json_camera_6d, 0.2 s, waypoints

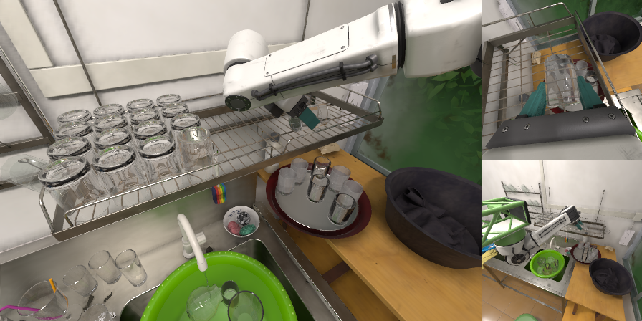R 163 -112 532, 68 35 64, 39 57 -72, 59. Base. Head -15 38. Camera 1015, 0 -79 -62
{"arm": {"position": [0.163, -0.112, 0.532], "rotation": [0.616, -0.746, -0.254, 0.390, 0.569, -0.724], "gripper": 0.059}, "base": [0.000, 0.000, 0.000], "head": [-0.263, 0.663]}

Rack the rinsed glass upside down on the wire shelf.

{"arm": {"position": [0.163, -0.113, 0.532], "rotation": [0.616, -0.746, -0.255, 0.389, 0.569, -0.724], "gripper": 0.049}, "base": [0.000, 0.000, 0.000], "head": [-0.264, 0.662]}
